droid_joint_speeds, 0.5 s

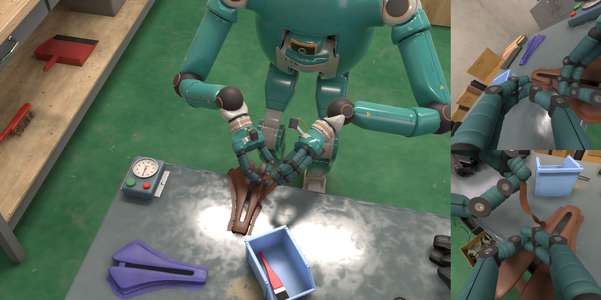R joints 58 31 -19 114 35 -67 97, 602 -38 36, 63 55 -55, 66 -75 1, 0, tips 0 -3 142, 12 -1 145, -12 -2 141. L joints 72 45 -42 116 13 -52 93, 631 4 102, 80 -51 -31, -57 -47 -68, 0, tips 0 3 145, 12 -2 148, -12 -1 146. Torso joints 323. Camera 1410 85 1089, -63 -18 -75, -25 97 -2

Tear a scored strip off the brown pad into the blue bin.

[0.00, 0.00, 0.00, -0.01, 0.00, 0.00, 0.00, 1.00, 0.000, -0.039, 0.028, 0.000, 0.036, 0.021, 0.000, 0.034, 0.019, 0.07, -0.05, 0.00, -0.10, 0.04, 0.01, -0.03, 1.00, 0.000, 0.000, 0.000, 0.000, 0.000, 0.000, 0.000, 0.000, 0.000, 0.000]
